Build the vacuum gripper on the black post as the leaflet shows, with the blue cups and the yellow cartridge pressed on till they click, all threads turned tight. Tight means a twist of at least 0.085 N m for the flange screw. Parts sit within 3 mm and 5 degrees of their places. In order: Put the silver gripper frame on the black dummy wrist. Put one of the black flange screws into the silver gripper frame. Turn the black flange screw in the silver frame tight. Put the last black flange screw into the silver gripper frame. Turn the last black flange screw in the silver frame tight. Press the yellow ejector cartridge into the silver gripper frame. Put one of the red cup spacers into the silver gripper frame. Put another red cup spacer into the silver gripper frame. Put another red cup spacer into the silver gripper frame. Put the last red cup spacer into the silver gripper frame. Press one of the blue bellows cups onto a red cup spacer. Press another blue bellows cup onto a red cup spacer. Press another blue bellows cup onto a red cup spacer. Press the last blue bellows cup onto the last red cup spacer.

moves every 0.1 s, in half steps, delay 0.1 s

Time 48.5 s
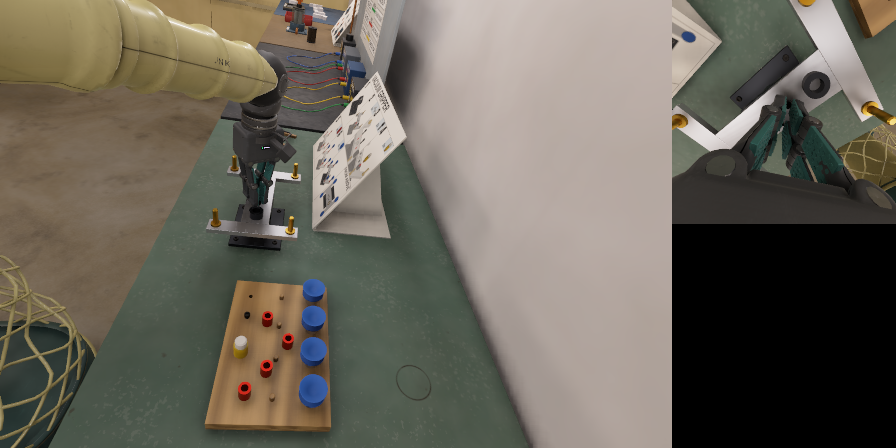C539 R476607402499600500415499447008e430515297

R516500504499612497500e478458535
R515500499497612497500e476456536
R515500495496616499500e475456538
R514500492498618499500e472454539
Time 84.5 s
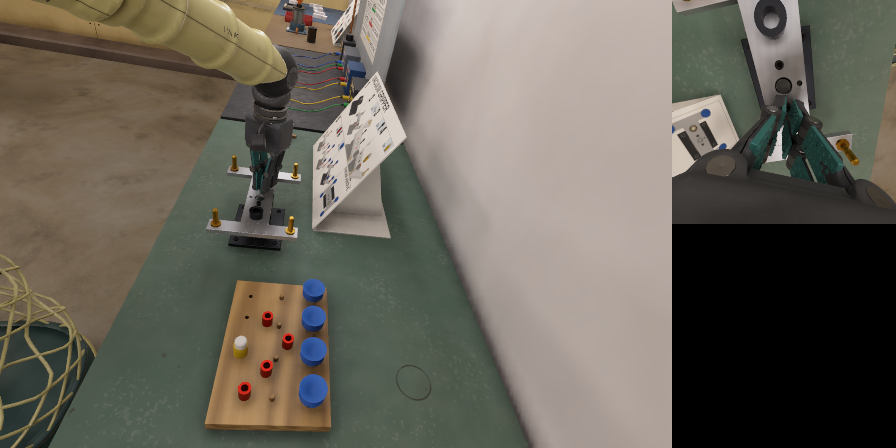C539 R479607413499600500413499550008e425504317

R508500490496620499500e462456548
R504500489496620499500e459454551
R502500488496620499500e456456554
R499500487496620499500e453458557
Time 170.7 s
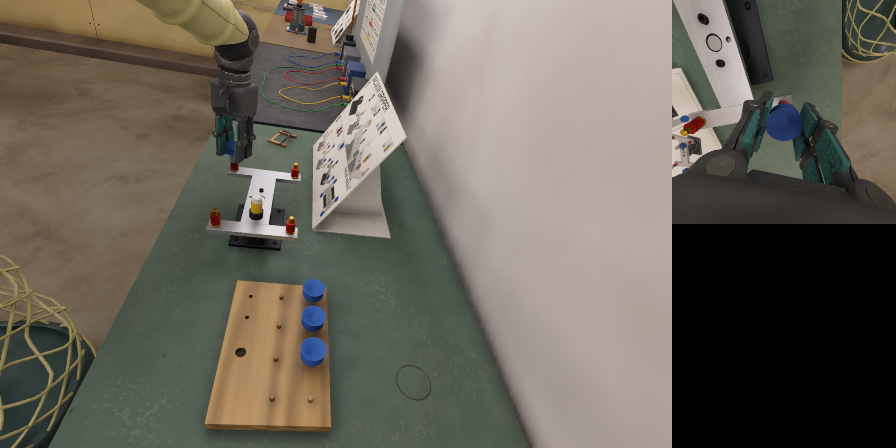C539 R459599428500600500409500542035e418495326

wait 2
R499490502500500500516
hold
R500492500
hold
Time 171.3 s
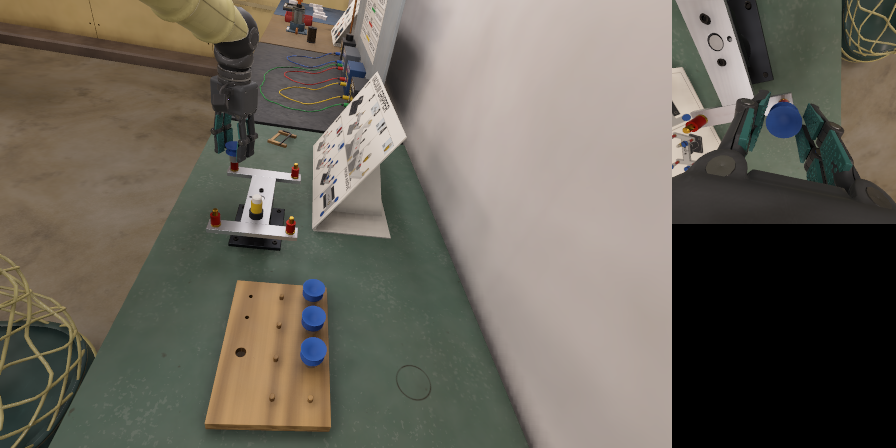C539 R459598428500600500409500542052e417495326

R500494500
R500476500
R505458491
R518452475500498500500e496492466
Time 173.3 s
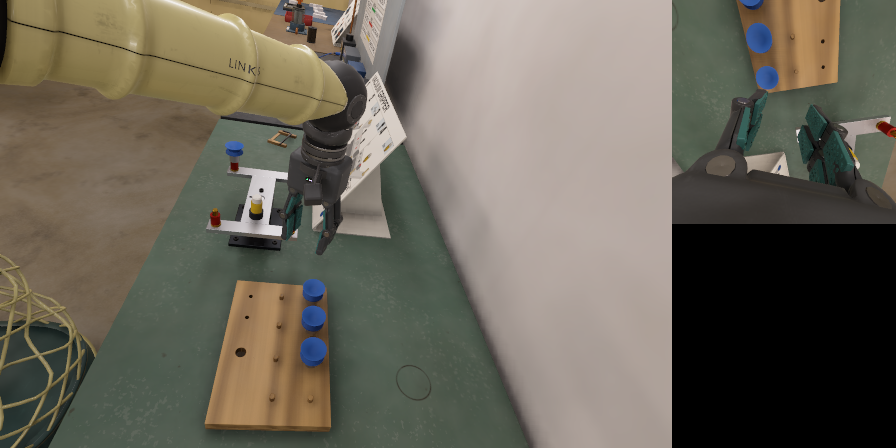C539 R507597361499600500407500537051e424510281

R518562475
R506546490501498498500
R501528498
hold
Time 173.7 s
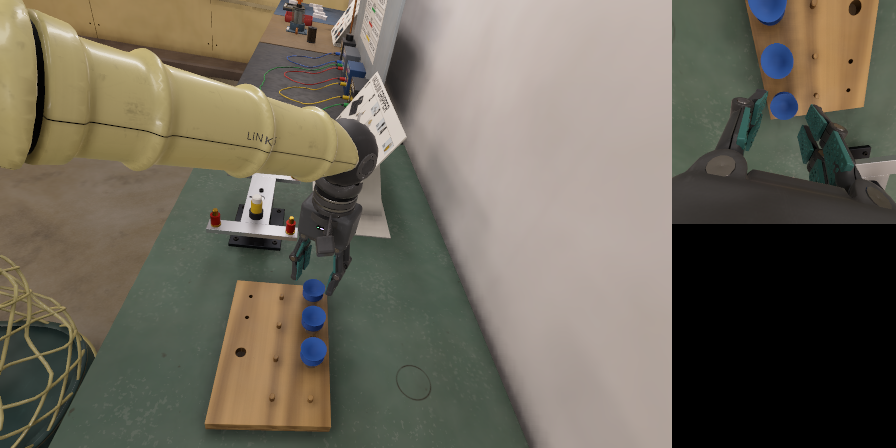C539 R512611354500600500407500537051e427516279

hold
R500498500
hold
R500506500
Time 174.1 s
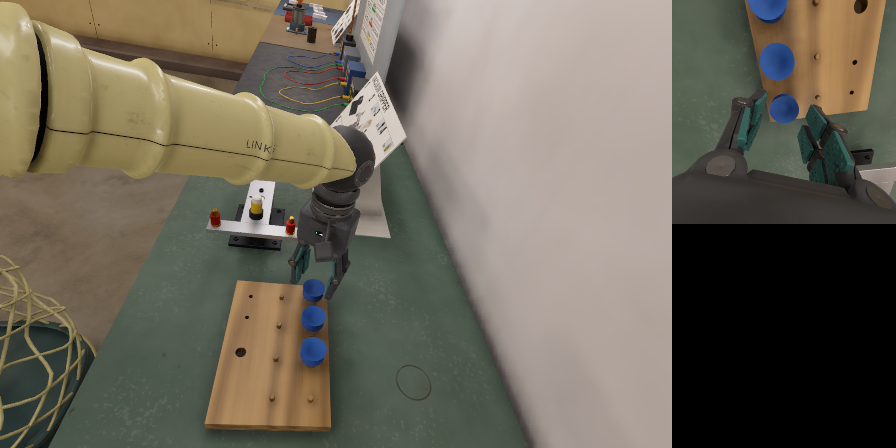C539 R512612354500600500407500536051e427517279

R498520499500502500500e505512498
R496532499e509516499
R499538497e510516502
R498532499e509514504
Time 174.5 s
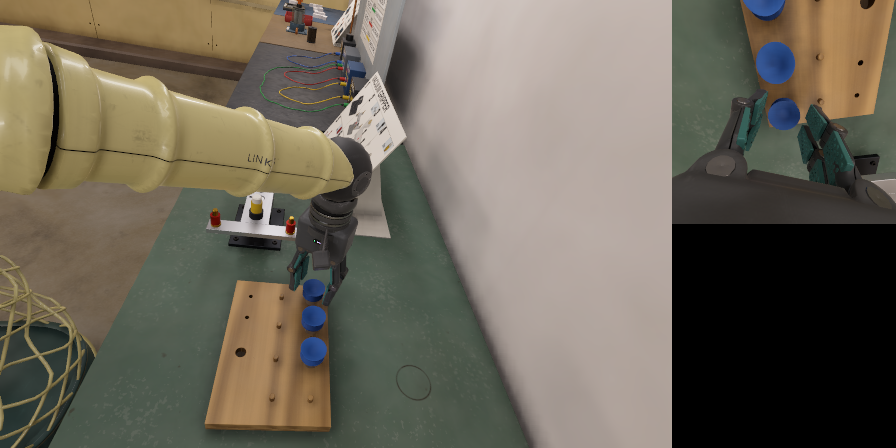C539 R512617354500600500407500537051e428518278

R497522501e506512500
R497512501498500499500
R500504500
hold
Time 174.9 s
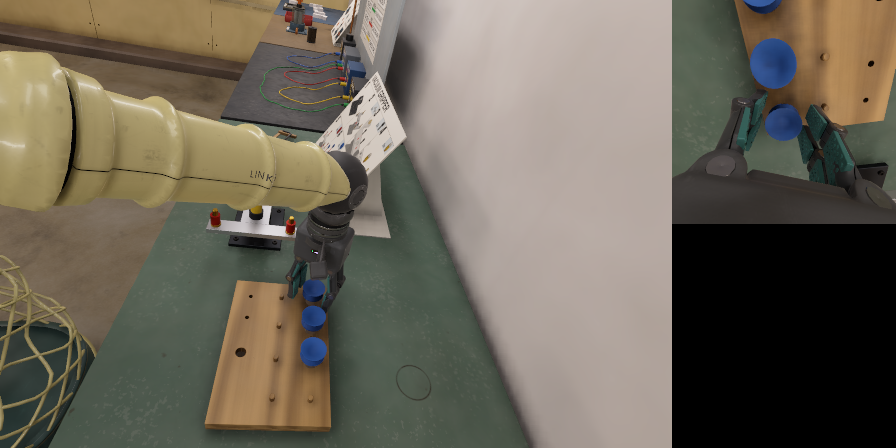C539 R511621354500600499407500537051e429521279

hold
R498500499500500500460
R498500499500500500460
R499498502500500500460
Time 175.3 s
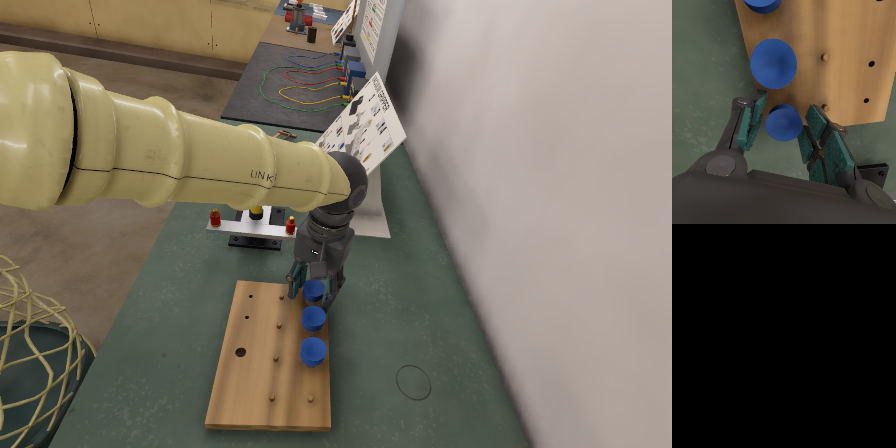C539 R511621353500600499407500537045e429521279

R499498502500500500464
hold
hold
hold
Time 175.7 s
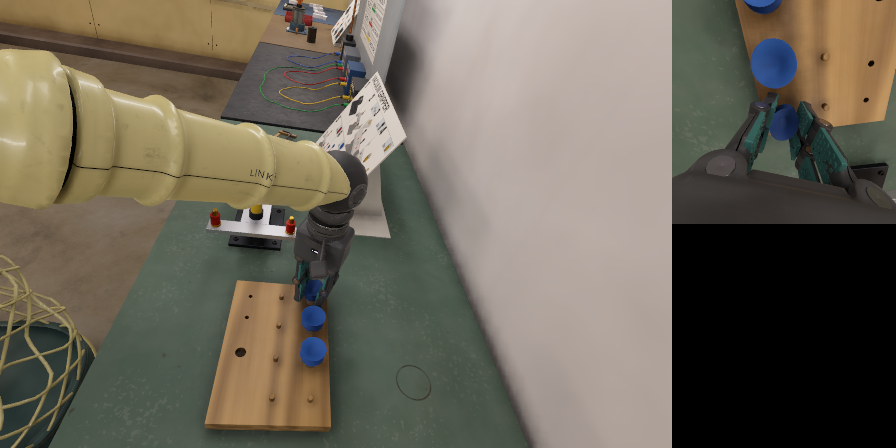C539 R511621354500600499407500537027e429520279

hold
hold
hold
hold
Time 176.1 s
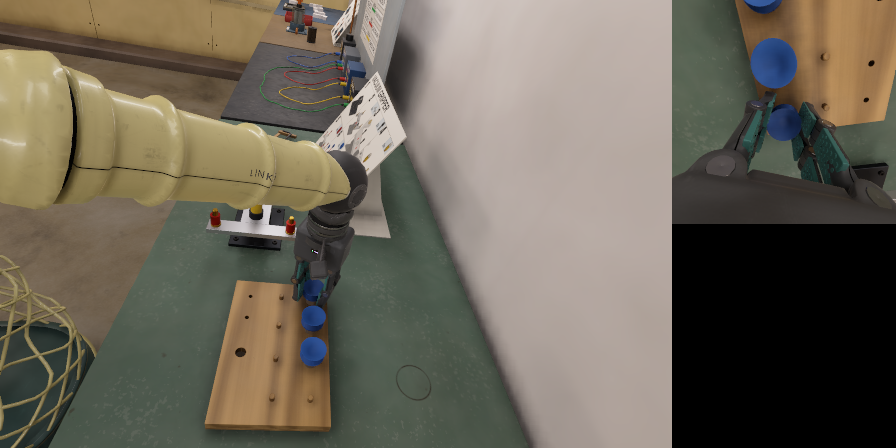C539 R511621354500600499407500537032e429520279

R500484500
R499462502
R499432508
R497412520e485468505
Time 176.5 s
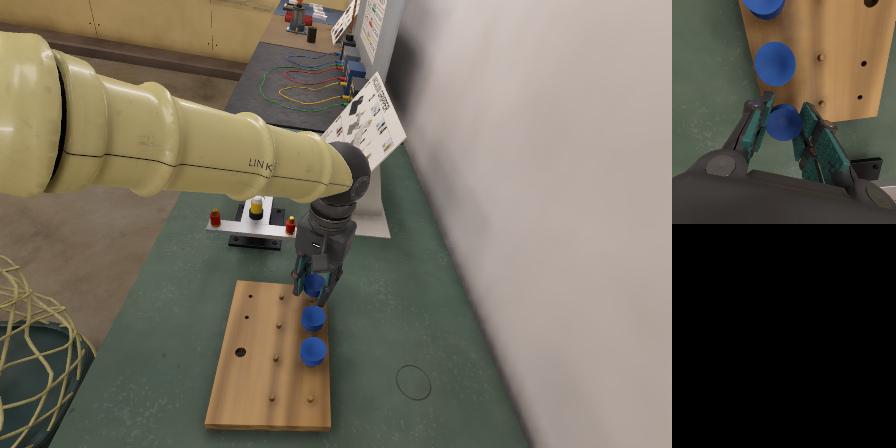C539 R511616354500600500407500537034e428519279

R491408540e487466518
R488412560e489464534
R483426577e493468551
R480438591e497474559
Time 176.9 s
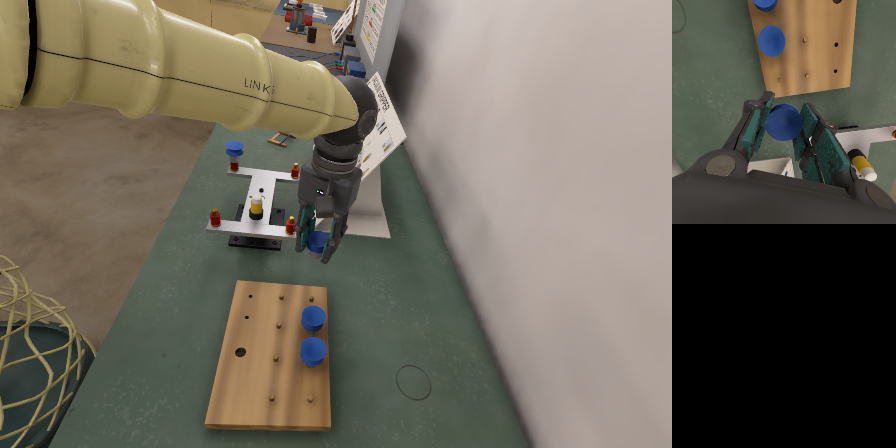C539 R509597363500600499407500537035e425511283

R477454598e502480567
R477466605e503486572
R476478607e504492574
R474486608e505496577
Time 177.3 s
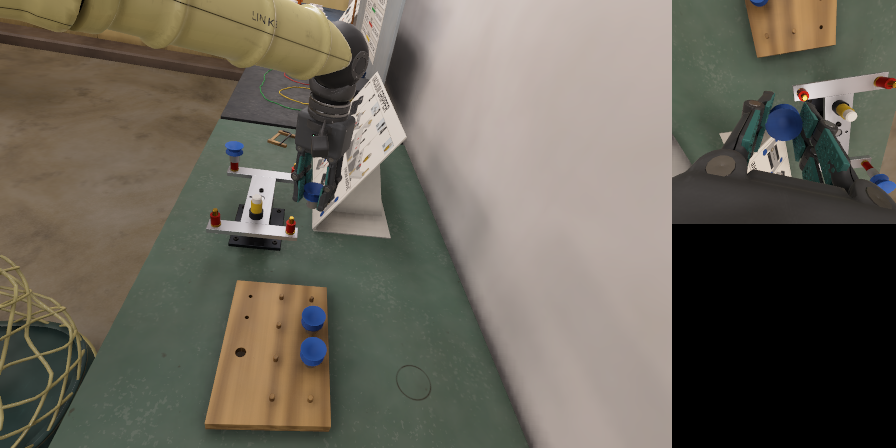C539 R505588385500600499407500537035e425506297

R474492608e504498579
R474500608e504504579
R474508608e503510581
R475512606502500501500e503514581
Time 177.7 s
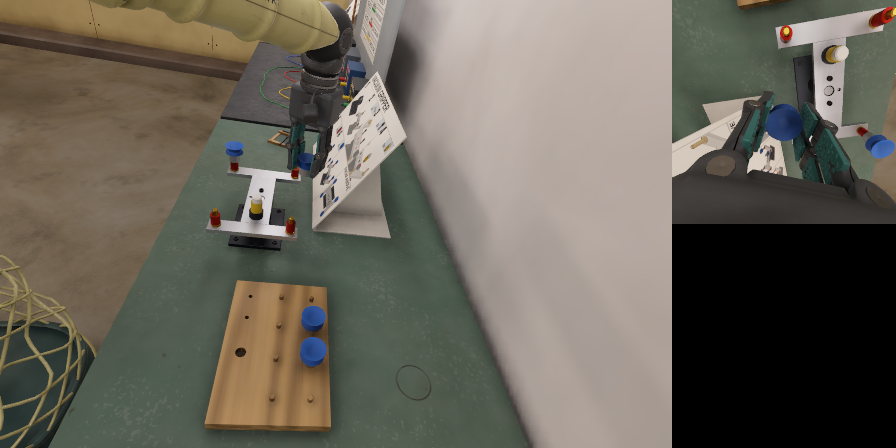C539 R499587408500600499407500537035e426506315

R479518595e504518572
R480522580e504518563
R486524554e503514542
R492520531e502510522
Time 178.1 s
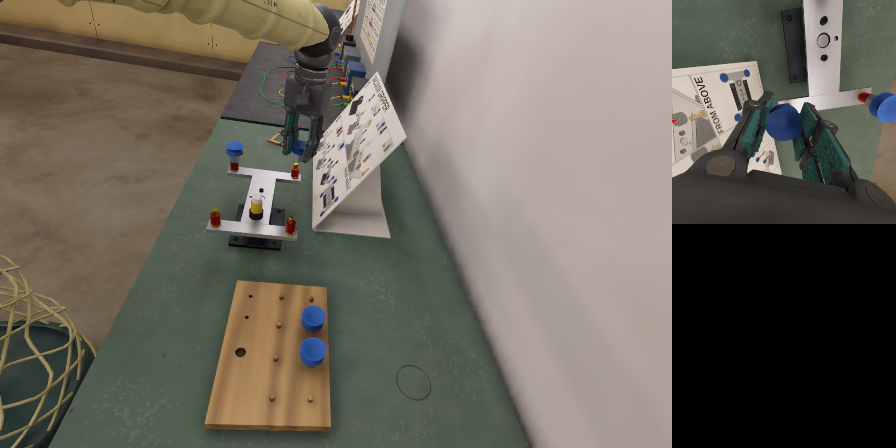C539 R495591428499600499407500537035e427510331

R498512512
hold
hold
hold
hold
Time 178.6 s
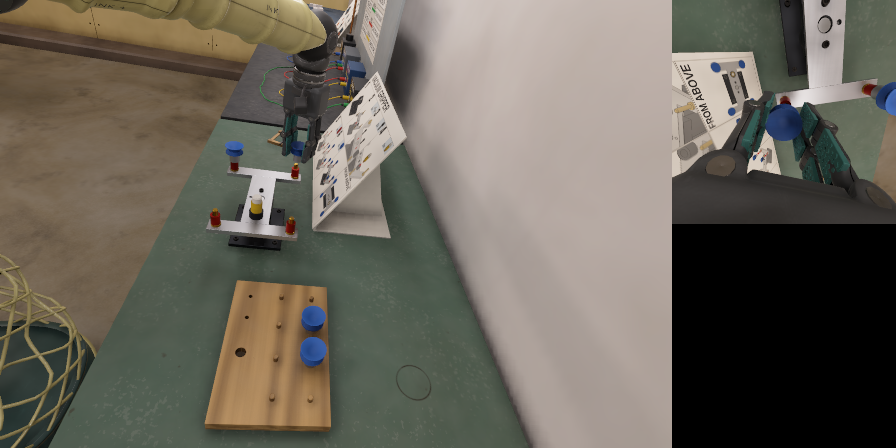C539 R495593430500600500407500537035e428511334

R496508500
R494516500501500498500
R496522500
R500520500
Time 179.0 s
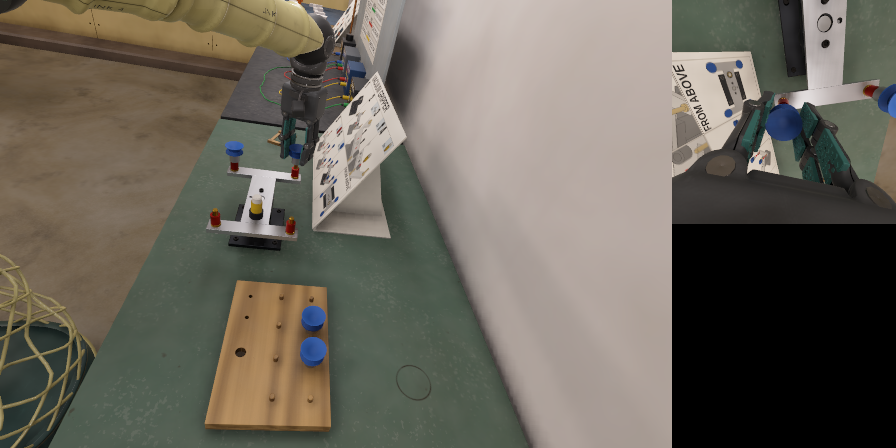C539 R494596430500600500407500537035e428511334

R500522500
R497524501
R497520501
R498524499
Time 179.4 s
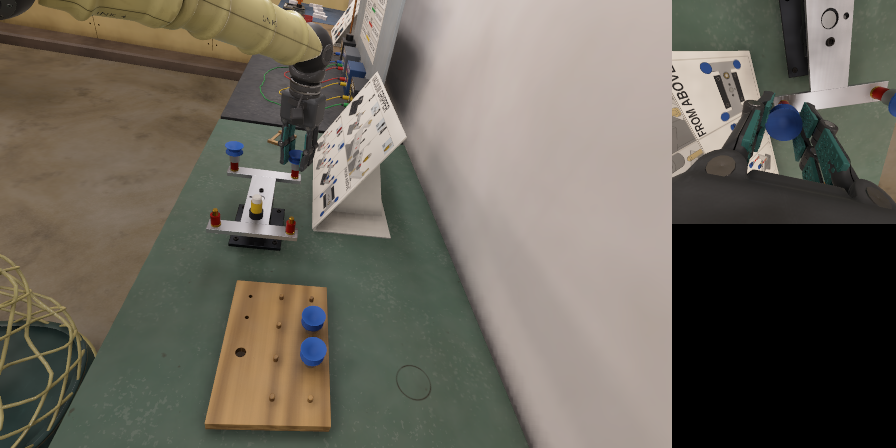C539 R494599430501600500407501537035e428512334

R498526499
R498524499
R498516499
R498506499
R498500499
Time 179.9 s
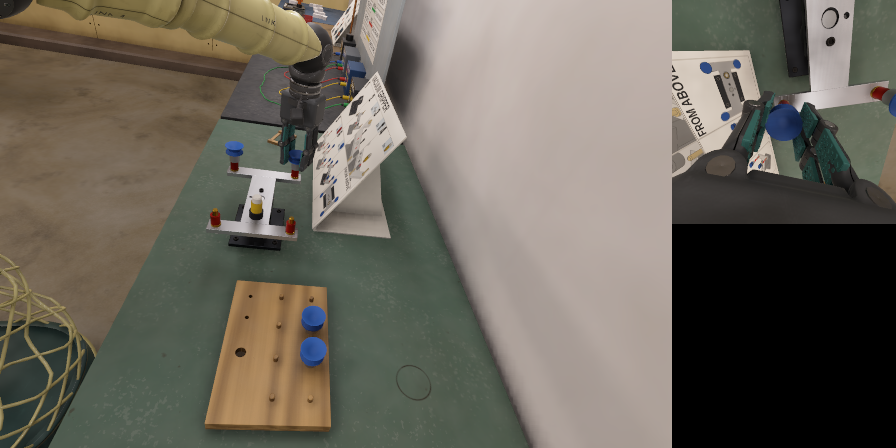C539 R494599430501600500407501537035e428512334

R498494499e503504499
R498492499
hold
hold
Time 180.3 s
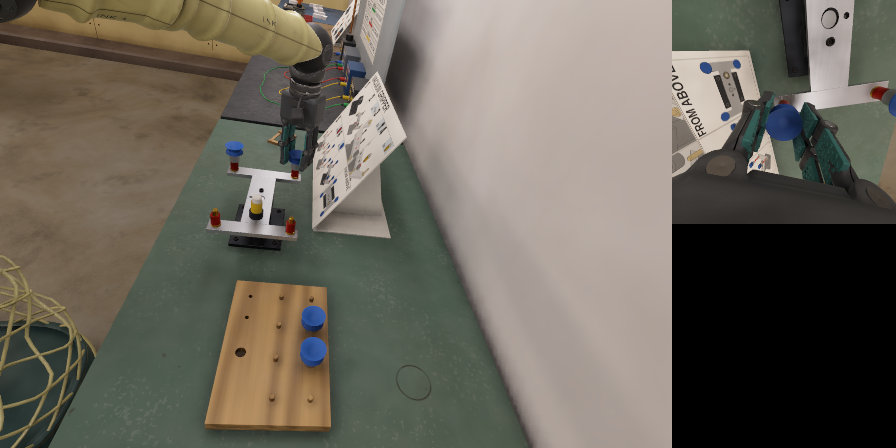C539 R494599430501600500407500537035e428513334

R497492501499500502517
hold
hold
hold
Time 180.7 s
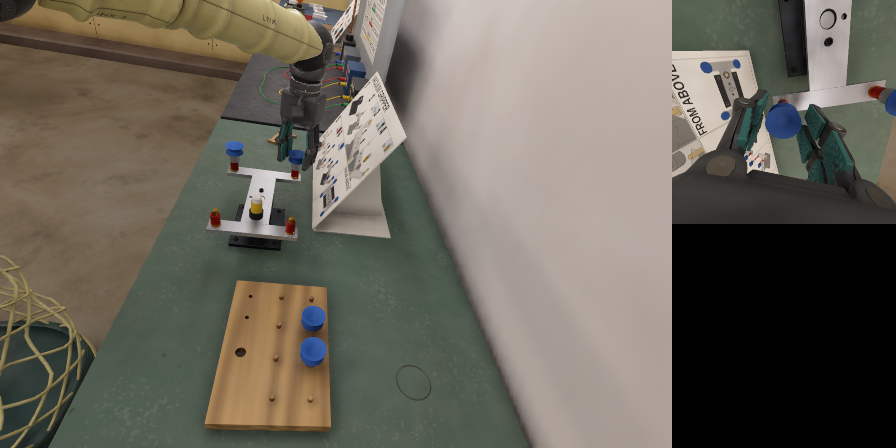C539 R494598430500600500407500537053e428513334

R501492498
R501474498
R503454486
R507442464
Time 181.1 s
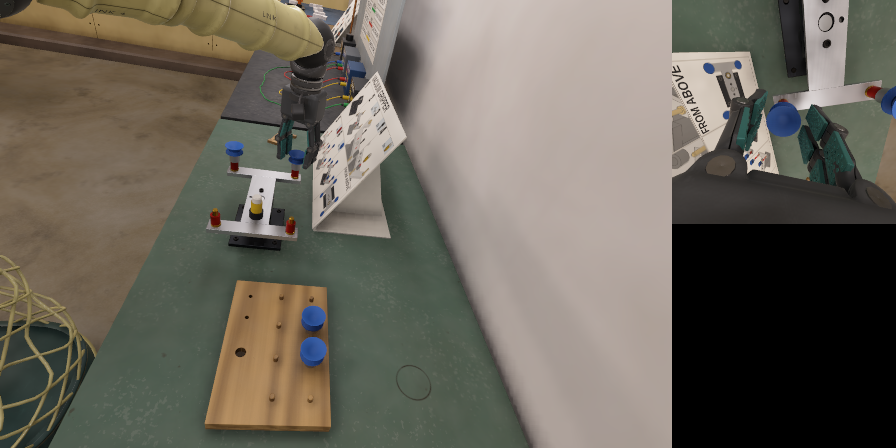C539 R494595430500600500407500537052e428512334

R514446435e492472443
R520462409e497478424
R522484397500500500500e498484416
R524496393e496490415
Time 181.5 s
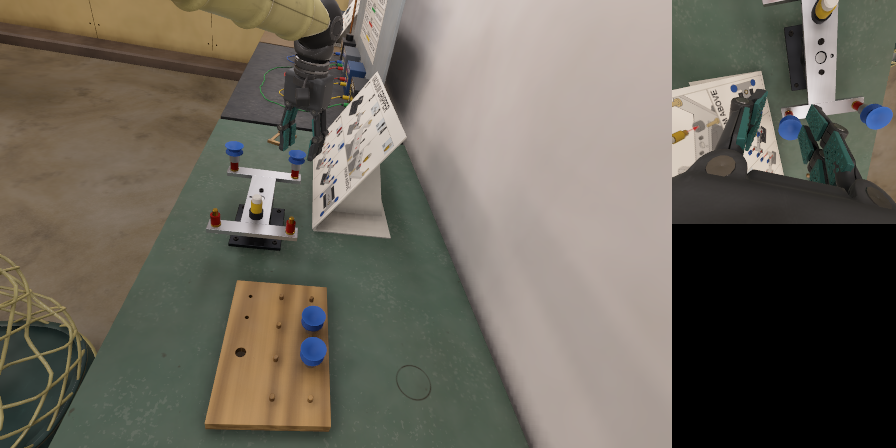C539 R496585417500600500407500537052e426506323

R522504393e497496418
R522510393e497500419
R521516395e496504421
R521522395e495508423
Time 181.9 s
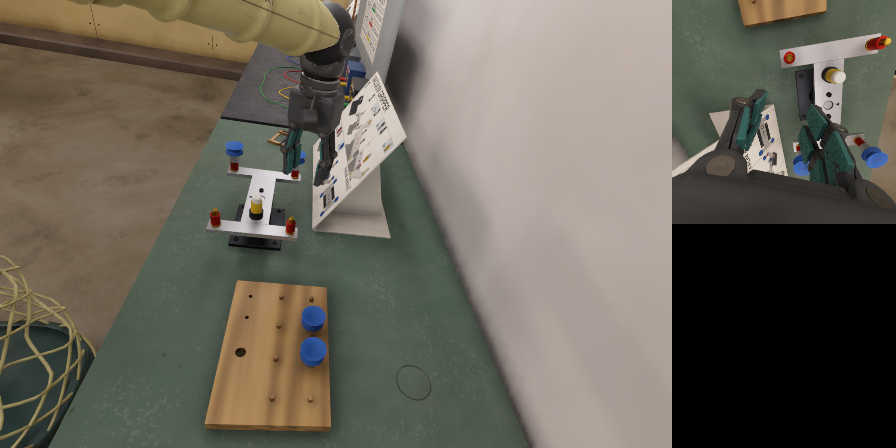C539 R501585394500600500407500537052e425505305

R520526396e496510426
R520528396e496512428
R520534398e494516431
R521538399e495520436
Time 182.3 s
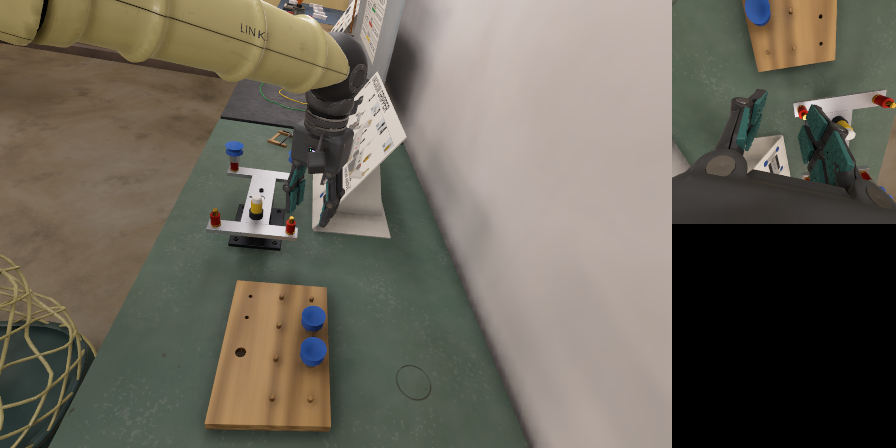C539 R505591371500600500407500537052e424507288

R521542401e496524438
R519548405e497526441
R517554417e498528448
R513558432e502528460
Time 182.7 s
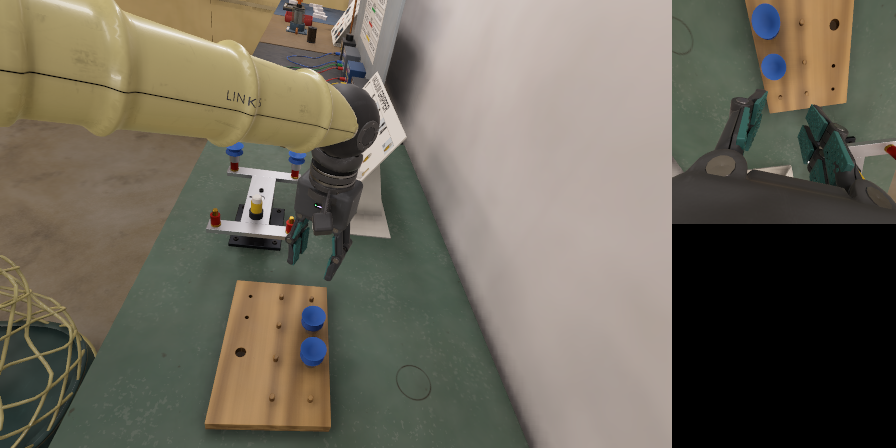C539 R510600350500600500407500537052e422512274

R507552453e503524475
R503538475e505518487
R501522492
hold
